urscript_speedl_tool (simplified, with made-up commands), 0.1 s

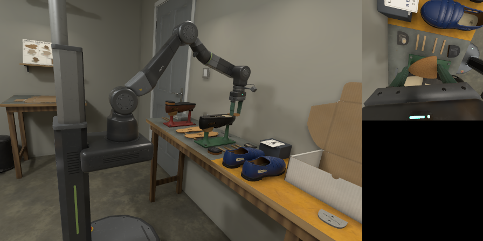R 328 187 1054, 0 100 0, -68 0 -73, 76. Base. Camera 394, 2 24 97, 100 -8 0

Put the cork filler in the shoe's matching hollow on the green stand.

speedl(in_tool([-0.137, -0.075, -0.022, -0.01, 0.00, 0.68]), a=5)
rq_move(84)
set_base([0.000, 0.000, 0.00])
